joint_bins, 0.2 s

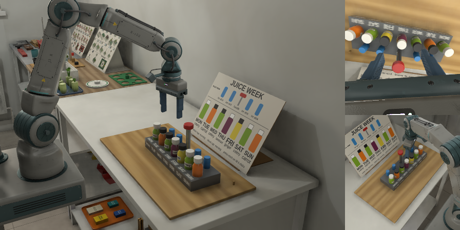R joints -19 17 -41 104 13 63 139, 499 -120 1071, 1 1 -100, -25 97 0, 70. Torso joints 508. Base. Camera -107 -1207 1576, 45 80 -38, 87 -49 1

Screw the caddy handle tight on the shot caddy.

125 121 127 136 123 125 130 161 128 128 128 128
